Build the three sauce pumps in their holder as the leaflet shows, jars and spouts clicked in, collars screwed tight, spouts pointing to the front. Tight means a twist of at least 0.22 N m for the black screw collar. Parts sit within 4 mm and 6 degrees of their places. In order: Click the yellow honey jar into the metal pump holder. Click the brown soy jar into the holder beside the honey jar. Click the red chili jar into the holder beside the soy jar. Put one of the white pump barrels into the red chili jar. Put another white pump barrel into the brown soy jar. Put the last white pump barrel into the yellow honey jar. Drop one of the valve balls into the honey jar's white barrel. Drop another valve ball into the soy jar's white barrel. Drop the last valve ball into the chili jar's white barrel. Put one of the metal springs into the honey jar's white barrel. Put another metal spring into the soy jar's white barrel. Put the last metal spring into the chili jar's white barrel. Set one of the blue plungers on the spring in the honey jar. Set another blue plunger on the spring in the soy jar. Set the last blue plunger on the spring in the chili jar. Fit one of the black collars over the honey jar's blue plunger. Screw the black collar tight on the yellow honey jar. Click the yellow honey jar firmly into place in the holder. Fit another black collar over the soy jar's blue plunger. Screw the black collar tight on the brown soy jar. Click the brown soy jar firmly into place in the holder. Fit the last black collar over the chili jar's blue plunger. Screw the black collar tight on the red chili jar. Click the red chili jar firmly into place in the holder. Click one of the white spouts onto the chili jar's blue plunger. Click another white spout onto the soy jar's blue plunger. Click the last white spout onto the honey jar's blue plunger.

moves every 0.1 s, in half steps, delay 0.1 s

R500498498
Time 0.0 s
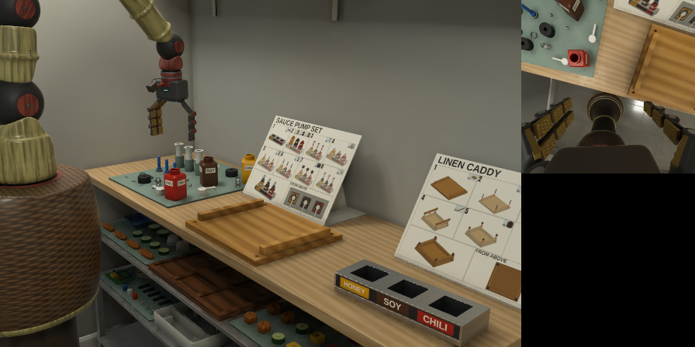C516 R435602707500600500582500442132e381462650

R500496498 B502497500
B507488500
B514475500
B521464500
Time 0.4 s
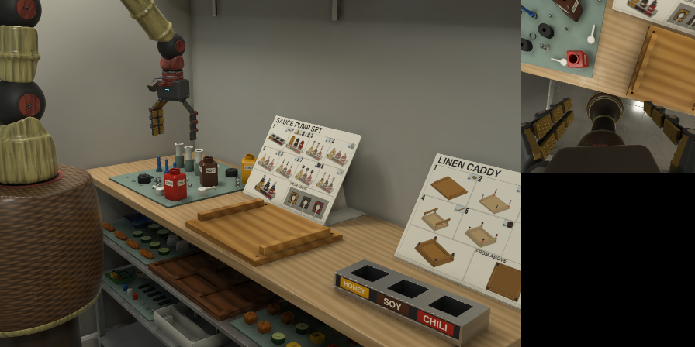C516 R439601707501600500582499442132e388463649

B527456500
B530449500
B532446500
B532447500
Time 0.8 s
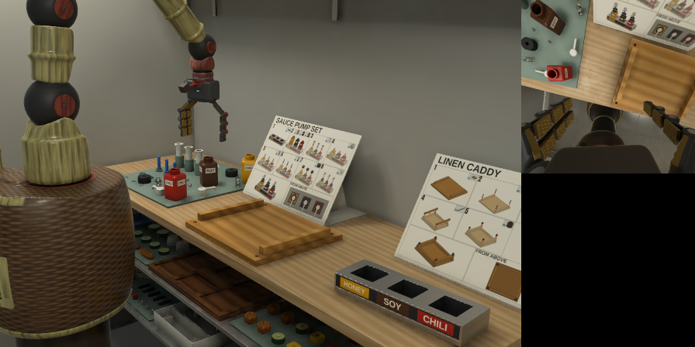C516 R465602705500600500582500442132e411463647

B529451500
B525457500
B520466500
B513478500
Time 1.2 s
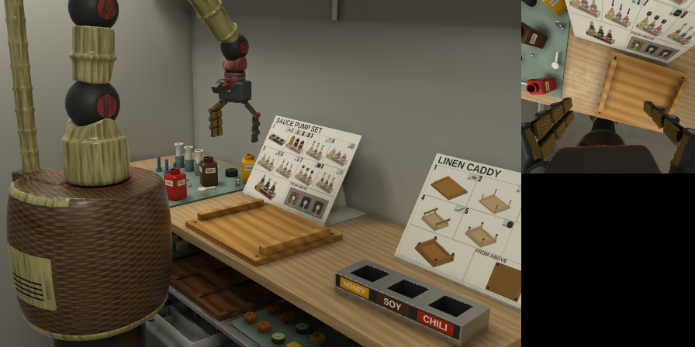C516 R486602703500600500582500442132e432462645

B506490500
hold
hold
hold
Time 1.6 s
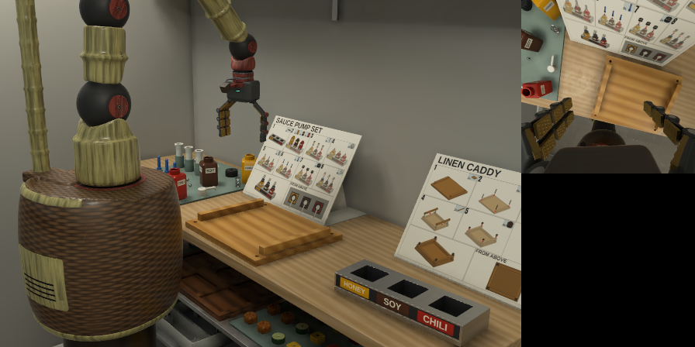C516 R487601703500600500582500442132e434462645

hold
hold
hold
hold
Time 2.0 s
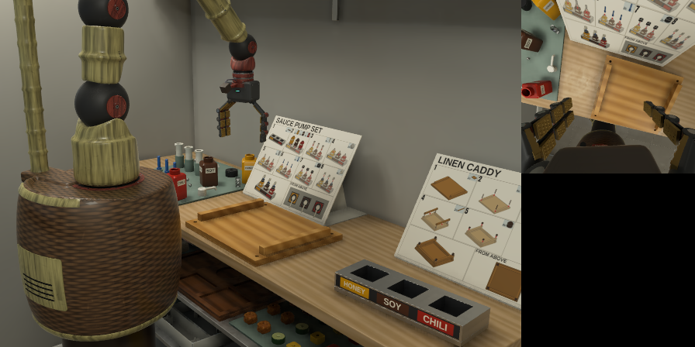C516 R488602703500600500582500442132e435462645

hold
R494502524500494500460
R492508556500488500460
R488512585500484500460
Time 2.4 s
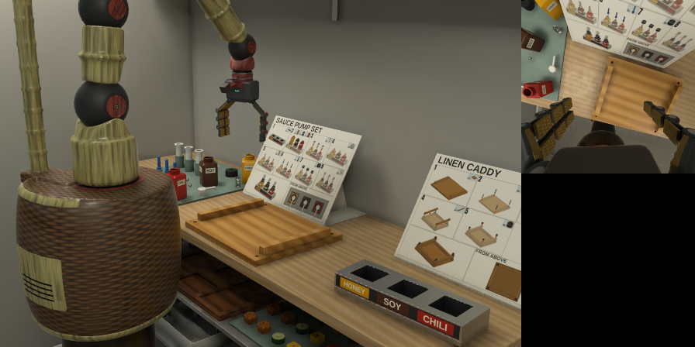C516 R487602708500600500584500446132e436464649

R485514599500480500500
R482514605502478500500
R482514605502476500460
R483514603502476500460
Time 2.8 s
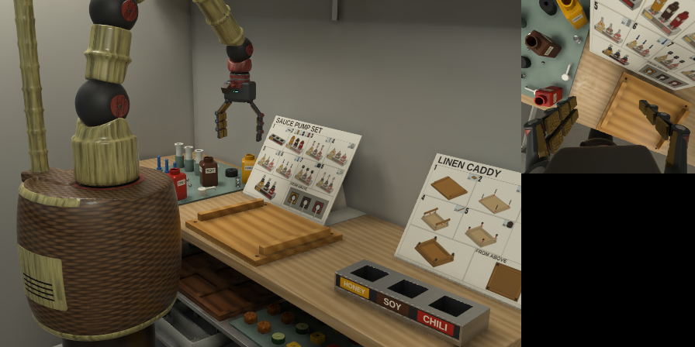C516 R484606731500600499591499459110e438471663

R484514605504478500466
R484514605504478500500
R486516605502478500500
R486516605502478500500
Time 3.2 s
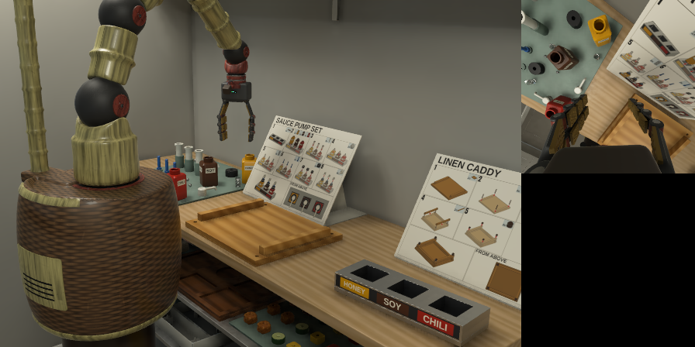C516 R481610754500600499597500475076e440480678

R484514605504478500500
R486514605504476500500
R491514602502476500500
R515516597502476500500
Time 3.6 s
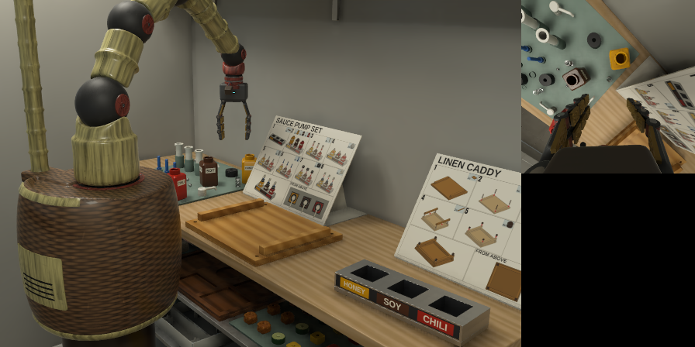C516 R478614777500600499600500492077e440493693

R542518589502476500500
R563526571504478500500
R569534549504482500500
R547542521
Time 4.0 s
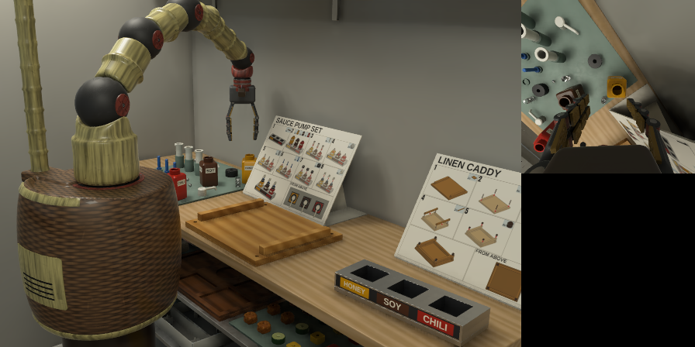C516 R488620793499600499600501508077e447512704

R518542503502496498500
R500526494
hold
hold
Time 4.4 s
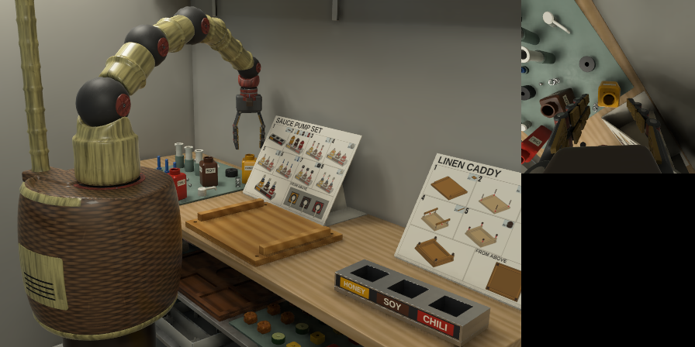C516 R490626794500600499600500509077e448517705

R502496496502500500500
hold
hold
hold
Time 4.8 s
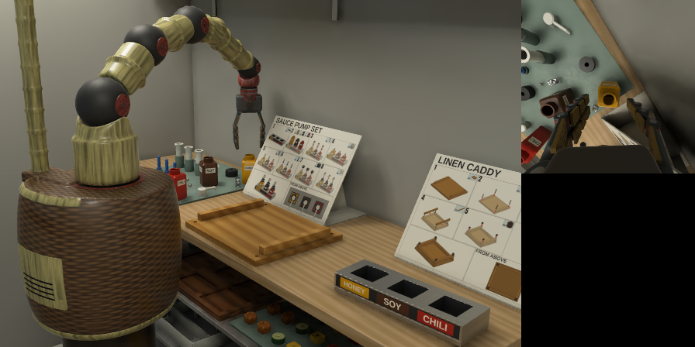C516 R491626794500600500600500509077e449517705

hold
hold
R501492492
hold
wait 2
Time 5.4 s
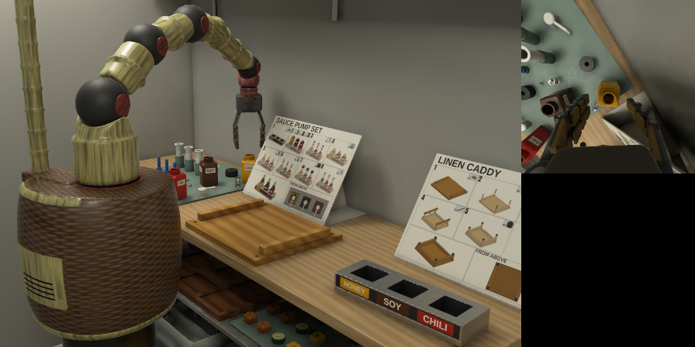C516 R491625794500600500600500509077e449516705

hold
R500508496500508500500
R498522494500516500500
R499542492500516500500
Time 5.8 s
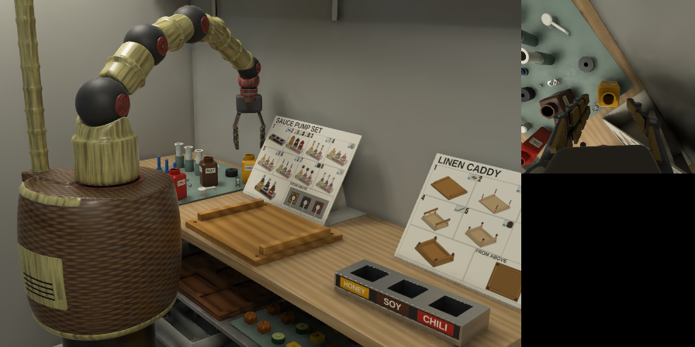C516 R491628794500600500600500504077e449517705

R500552494500510500500
R500560494
R500558494
R500544496502500500500
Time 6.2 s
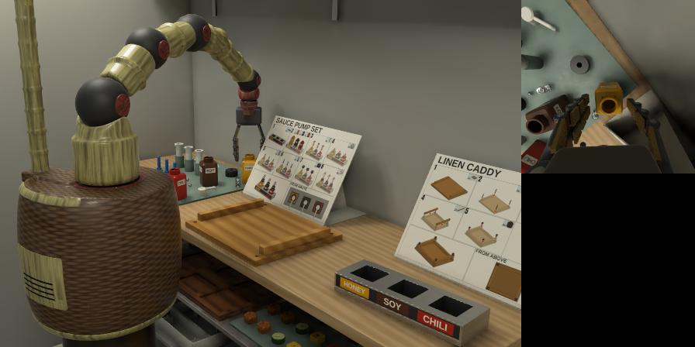C516 R491641793500600499600500499077e450524708

R500528496
R500510496
hold
hold
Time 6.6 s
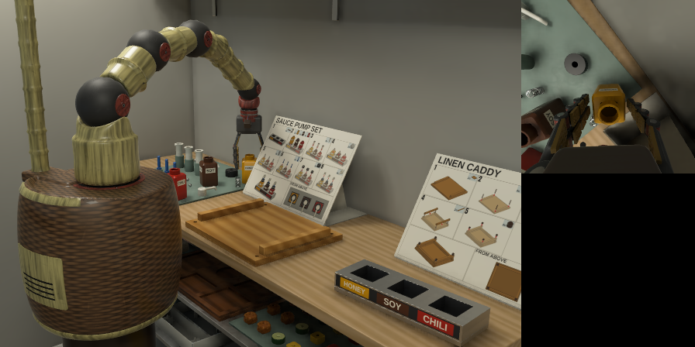C516 R491645793500600500600500499077e450526708

R498496496500500500472
hold
hold
hold
hold
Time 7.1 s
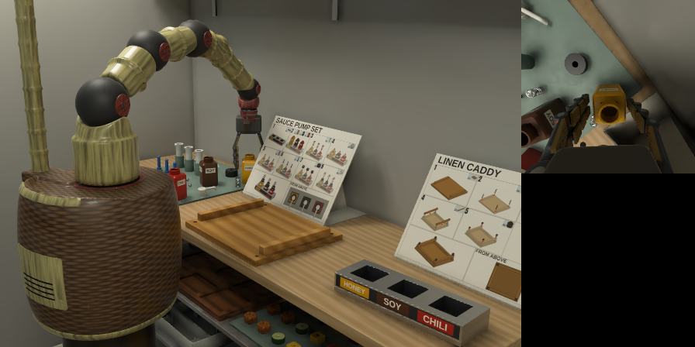C516 R490645793500600500600500499071e450526708

hold
hold
hold
hold
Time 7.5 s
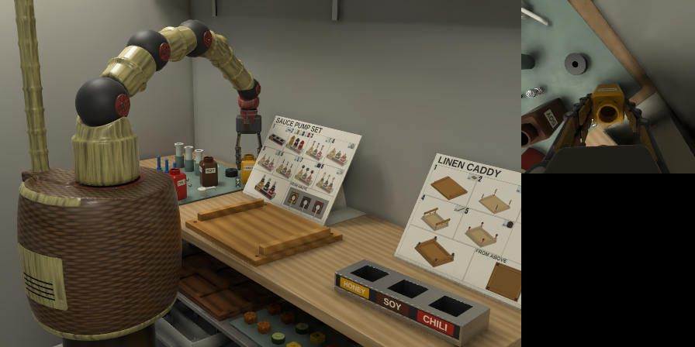C516 R490645793500600500600500499057e450526708

hold
R500492496
R498468496
R492440493500502500500
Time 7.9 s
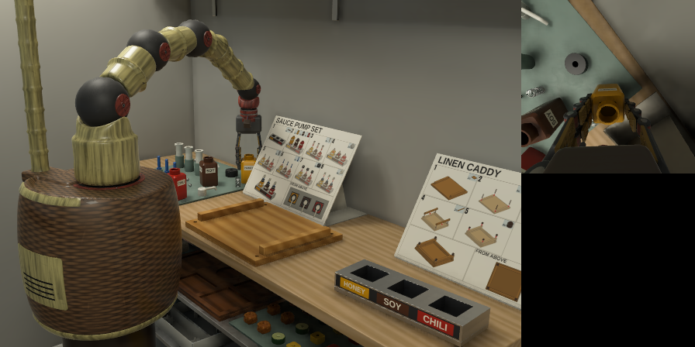C516 R490644793500600500600500499057e450525708

R475416482500504500500
R456410467500504500500
R441414458500506500500
R434424447498508502500
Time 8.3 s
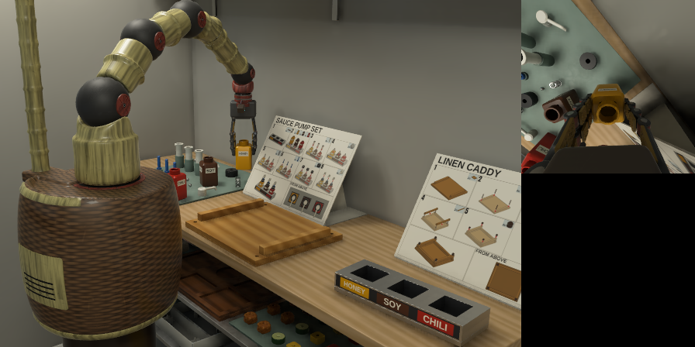C516 R482626788501600501600499496057e444507701

R447440428498512502500
R468450411498512502500
R499468398498512502500
R526482394498512502500
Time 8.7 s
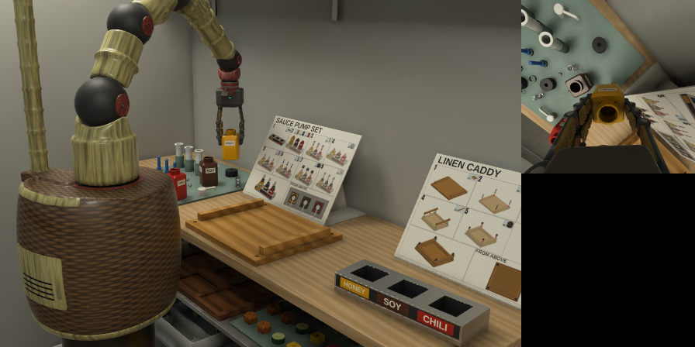C516 R475616771501600501599499488057e439490689

R542494393498512502500
R545498397498510500500
R545498397498510500500
R544498397498510500500
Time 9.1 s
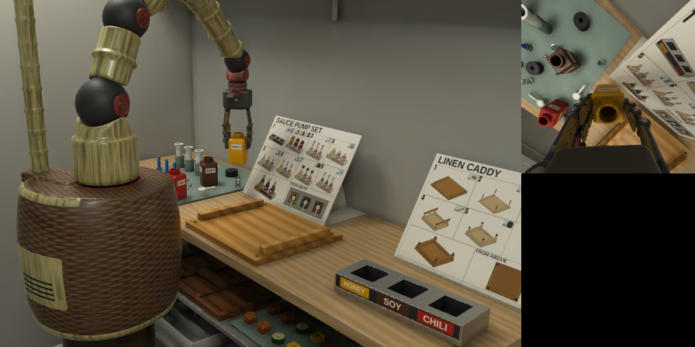C516 R484616749500600501598500480057e442482677

R545496397498510500500
R546496395498512500500
R548496395500512500500
R546498395498510500500
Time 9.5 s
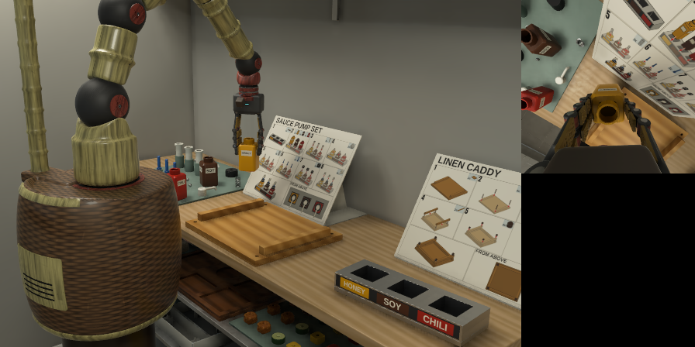C516 R494616728500600501596501472057e446476665

R545498397498510500500
R545498397498510500500
R545498397498510500500
R545498397498510498500
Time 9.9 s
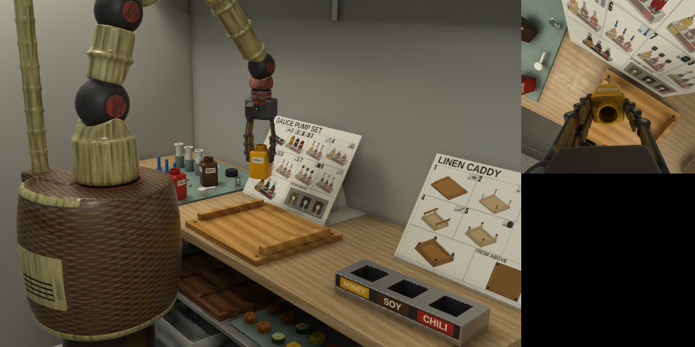C516 R504616706499600501594501465057e450473655

R545498397498512498500
R547496397498512498500
R545498397498510500500
R545498399498510500500
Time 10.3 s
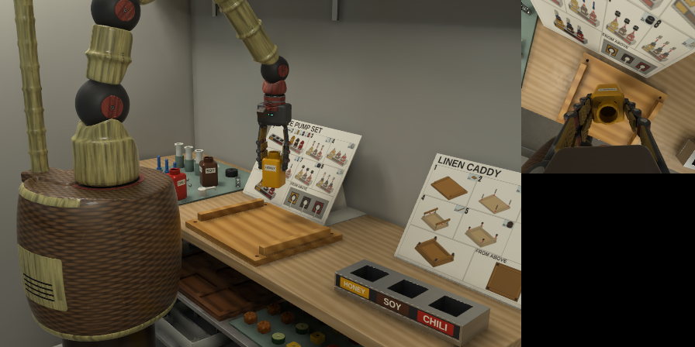C516 R514617685500600501590501457057e453471644

R543498399498510500500
R545498399498510500500
R545498397498510498500
R544498397498512498500
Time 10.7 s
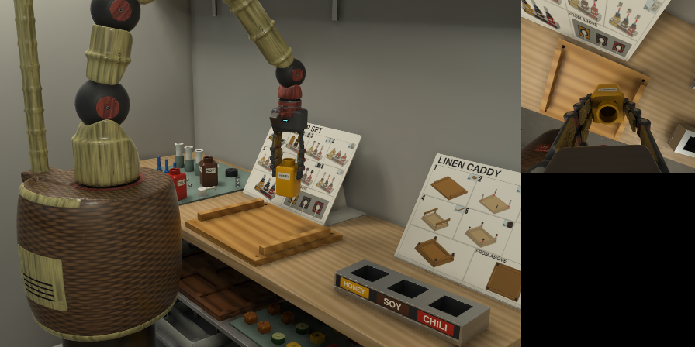C516 R524617663499600501587501451057e458471635

R543498399498512500500
R543498399498510500500
R545498399498510498500
R545498399498510498500
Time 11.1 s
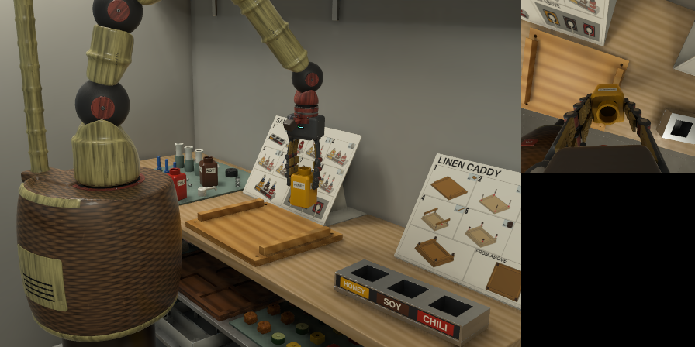C516 R534617642500600501583501444057e463472625

R545496399498510500500
R543498399496512500500
R545496399496512498500
R543498399498510498500
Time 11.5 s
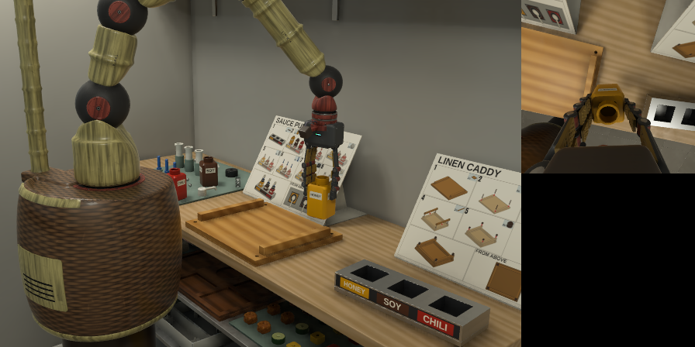C516 R543618620499600501578501437057e468475616

R545496399498510498500
R545498399498510500500
R545496399498510500500
R545498399498510498500
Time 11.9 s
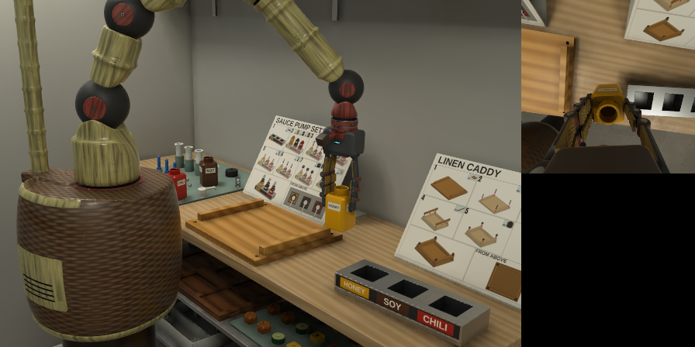C516 R553618599499600501573501432057e475480606

R543498399498512498500
R541500403498512498500
R538512415498510498500
R531526430498506500500
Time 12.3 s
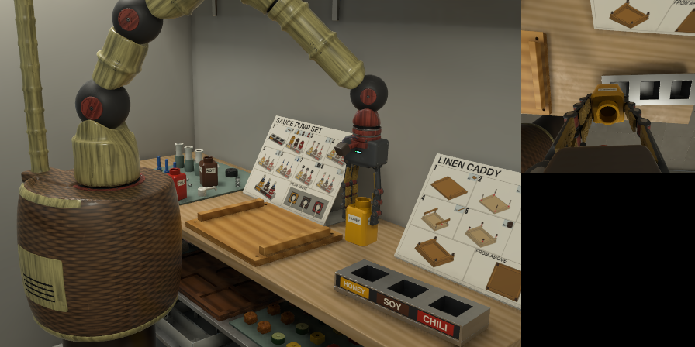C516 R563619579500600501567501426057e481486596

R515540461498504500500
R505540486
R498524502
R496504504
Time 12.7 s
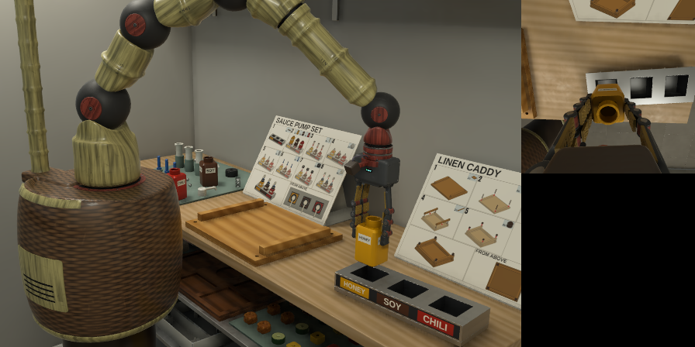C516 R565627573499600500566500425057e485492593

hold
hold
hold
hold
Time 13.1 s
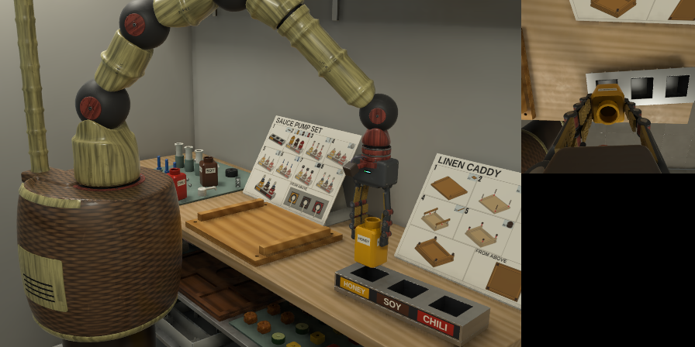C516 R565627574500600500566500425057e485492593

R498498502
R496498504
hold
hold
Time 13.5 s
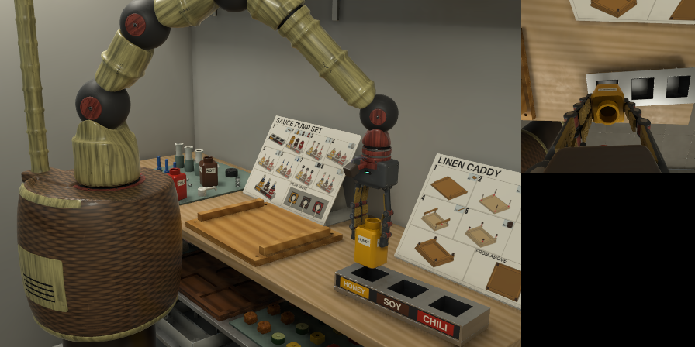C516 R565628574500600500566500425057e485492593

hold
R496514500500498500500
R496530500500496500500
R496538502
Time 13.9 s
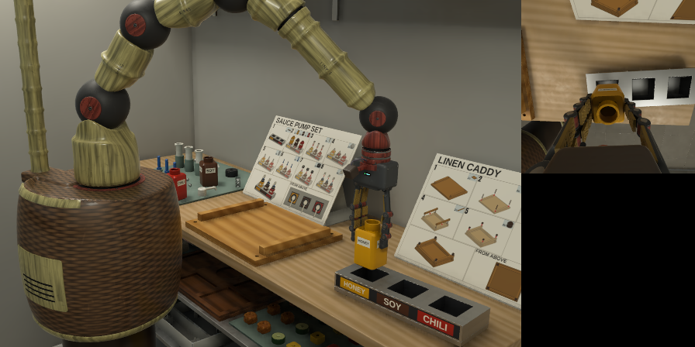C516 R564631574499600500567500426057e487494593

R498530500500498498500
R496526500
R496524500
R496526500
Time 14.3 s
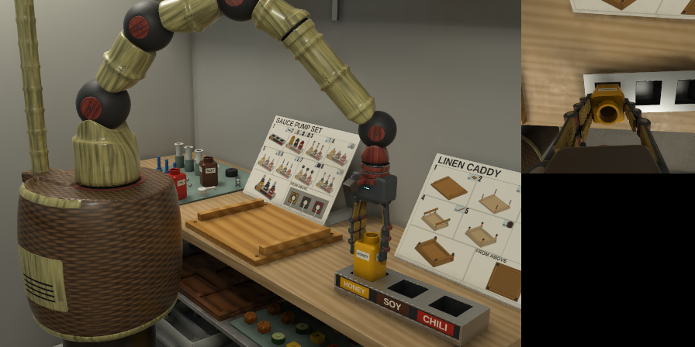C516 R565638574500600500568500426057e489497593

R494528500
R496526500
R496522500
R494520500
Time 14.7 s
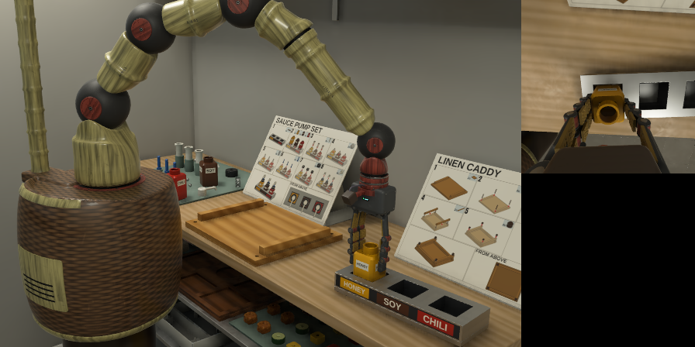C516 R565644574500600500568500426057e491501592

R492522499
R492524499
R492522499
R492508499
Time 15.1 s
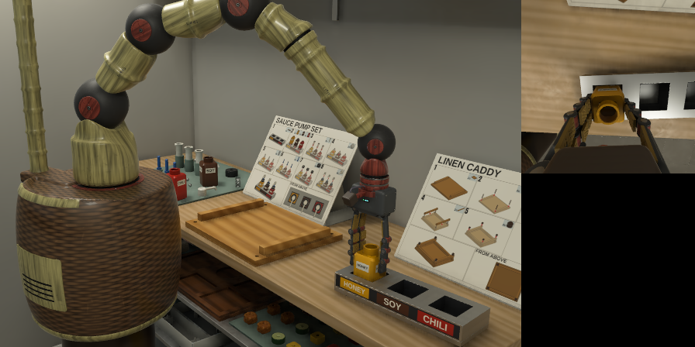C516 R565644574500600500568500426057e492502592

R494496500
R494494500
hold
hold
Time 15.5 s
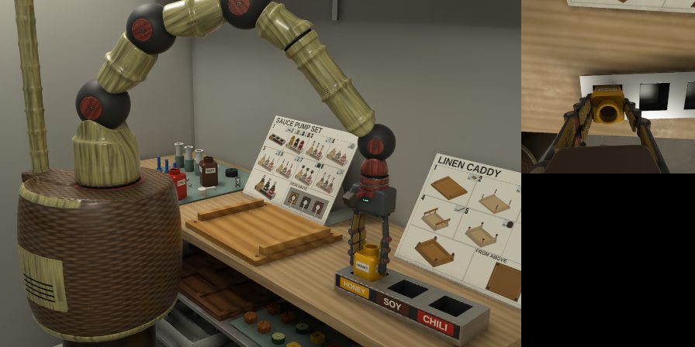C516 R565644574500600500568500426057e491501592

R494490500
R494488498
hold
hold
R496492498500500500519
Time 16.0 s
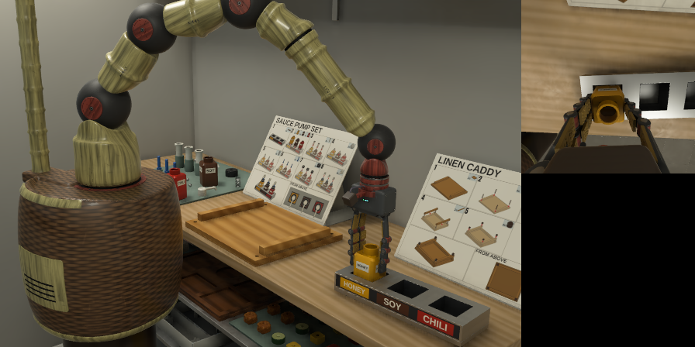C516 R565644574500600500568500426057e491501592

R496494498
R496496498
R496492498
R498470500
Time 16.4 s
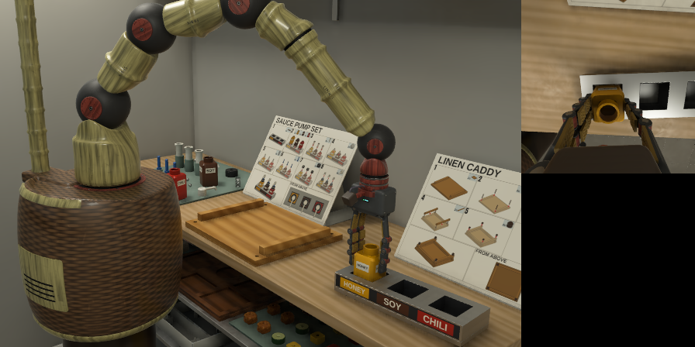C516 R564643574500600500568500426066e491501592

R500442502
R495414512
R482406525
R468428554500504500500
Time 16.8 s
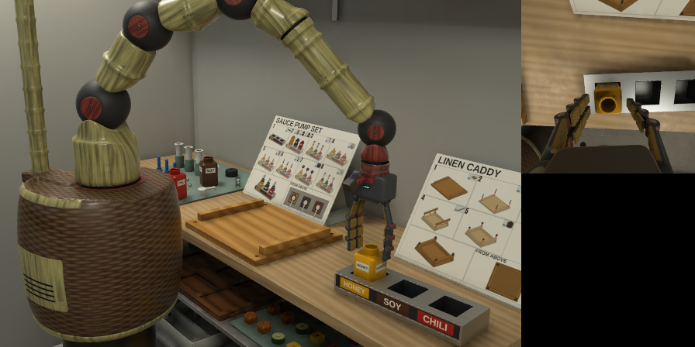C516 R564631576501600500568500426076e484491595

R454462581500506502500
R447486596500506502500
R447492598502506502500
R445494598502506500500
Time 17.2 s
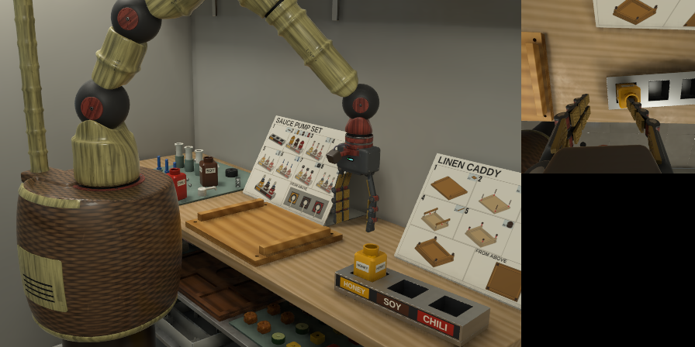C516 R555624593500600499565499424076e477483605

R443494596502506500500
R443494596502506500500
R445494598502506502500
R445494598502506502500
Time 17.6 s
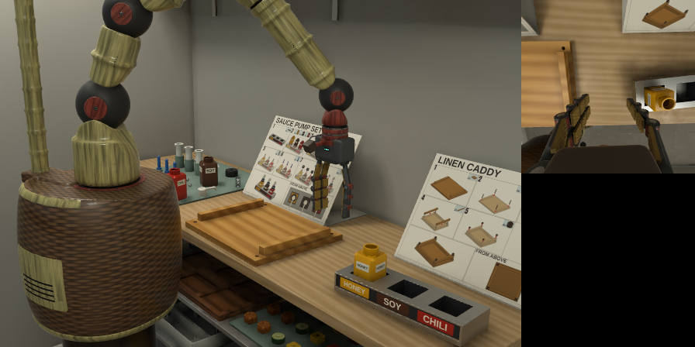C516 R544623614501600500561499421076e470477615

R447494598502506500500
R447494598502506500500
R443494598
R445494598502504502500
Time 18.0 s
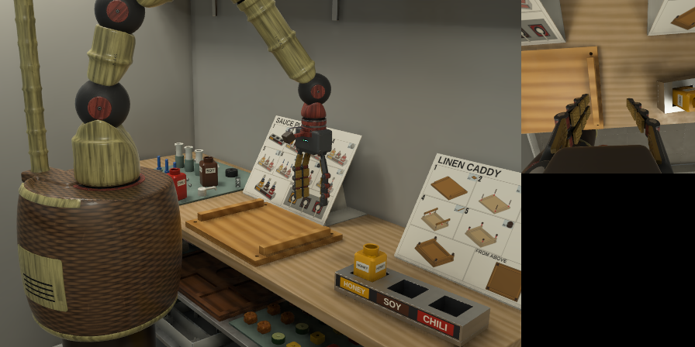C516 R533622635501600499557499418076e463474624

R447494598502506500500
R447494598502506500500
R445492598502506500500
R445492598502506502500
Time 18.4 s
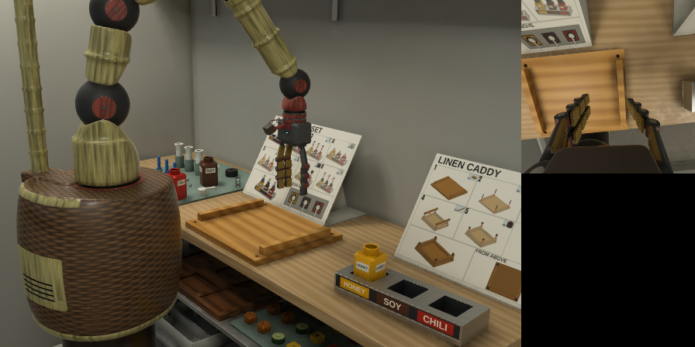C516 R522622656501600499554499416076e457472634

R445494598502506502500
R447496598502506500500
R447494598502506500500
R445494598502506502500
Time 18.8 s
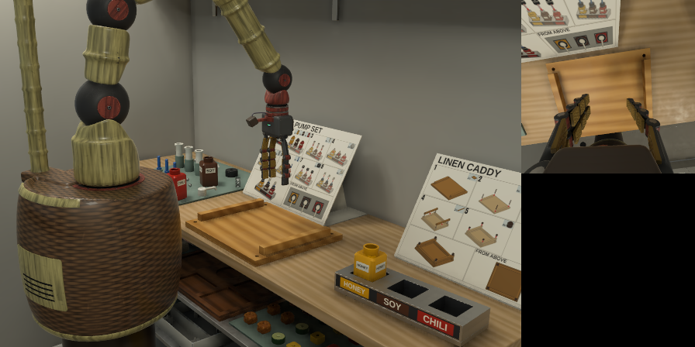C516 R510621677501600499550499413076e452472643

R445494598502506502500
R447494598504506500500
R449494599504506500500
R447494598502504500500
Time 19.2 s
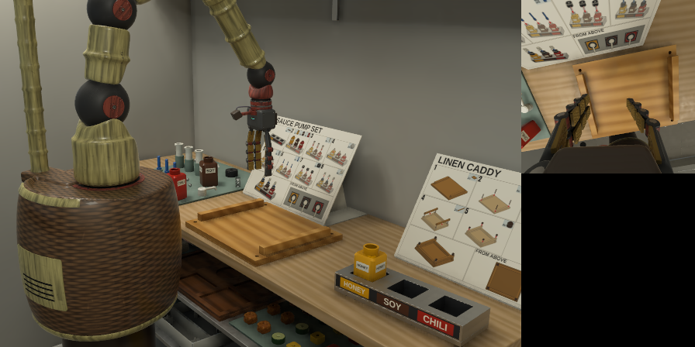C516 R499621698501600499546499411076e447473653

R447494598502504500500
R447494598502506502500
R449494599502506502500
R449494599502506502500
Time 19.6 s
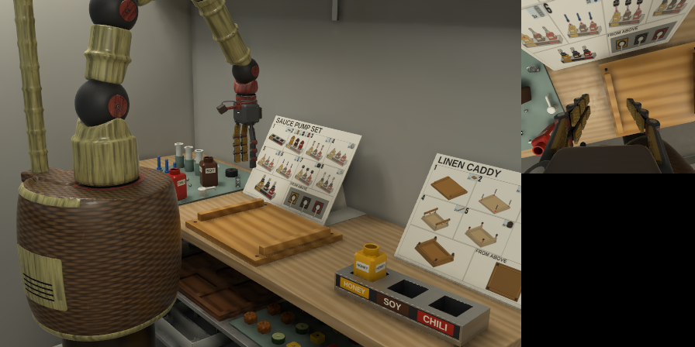C516 R488620719501600499542499409076e442475663

R449494599504506500500
R449494597504506500500
R449494597502506500500
R449494597502506502500
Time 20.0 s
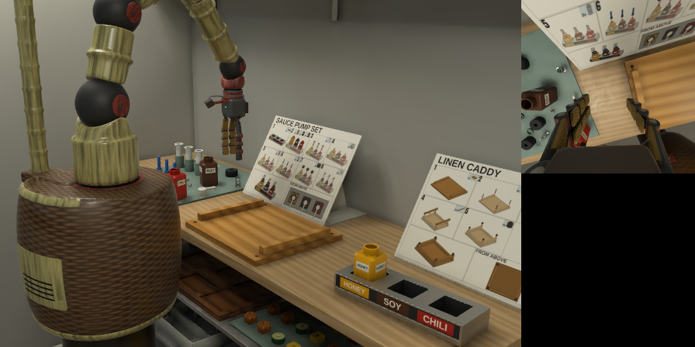C516 R477619740501600499538499408076e438479674

R449496597502506502500
R449496595502506500500
R449492597502506500500
R449492597502506500500
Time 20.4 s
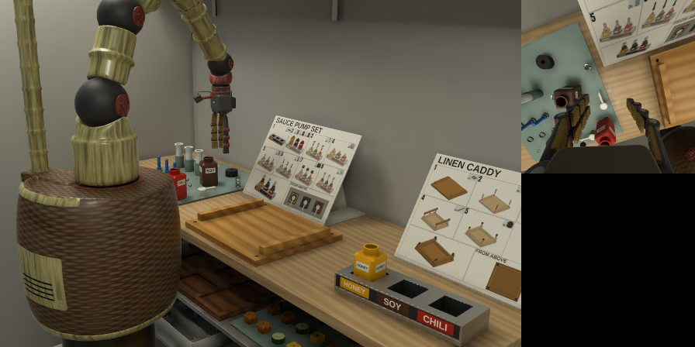C516 R466619761501600499534499406076e433486685

R451496595
R454506587502504500500
R459518575504506502500
R475532544
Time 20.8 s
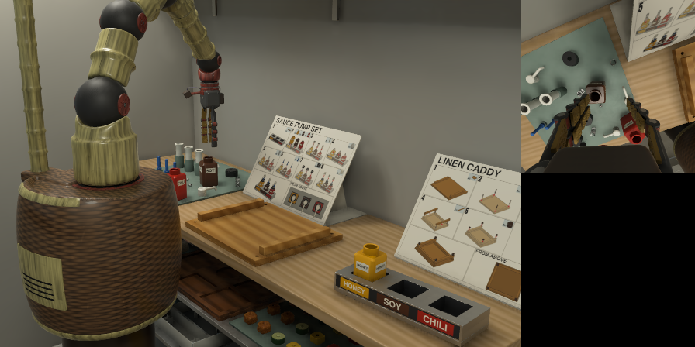C516 R455620781501600499530499405076e429495697

R493540512
R502528494502500500500
hold
hold
